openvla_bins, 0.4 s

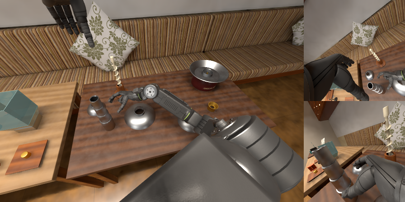R -183 22 584, -67 75 1, -65 -59 49, 69, tips 13 -2 105, 20 80 106, 5 80 105, -8 34 56, -17 33 50. L -168 -164 296, 0 64 77, 58 63 -52, 81, tips 13 10 103, 18 -89 104, 3 -90 105, -11 -90 102, -24 -88 86. Camera 608, 0 -64 -77

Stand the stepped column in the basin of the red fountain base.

122 132 128 128 128 128 221 128 128 128 128 128 128 128 128 128 128 128 128 128 128 128 128 128 128 128 128 128 255 128 128 128 128 128 128 128 128 128 128 128 128 128 128 128
